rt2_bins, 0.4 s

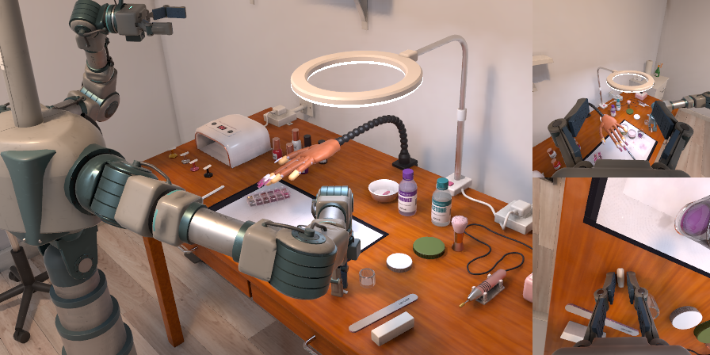R 393 -419 15, 0 0 -100, 95 30 0, 19. L 408 6 553, 54 -84 -7, -84 -54 -4, 96. Base. Camera -427 -1076 915, 60 62 -50, 67 -73 -10

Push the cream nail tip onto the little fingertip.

0 128 128 131 128 128 126 219 128 128 128 128 128 128 0 128 128 128
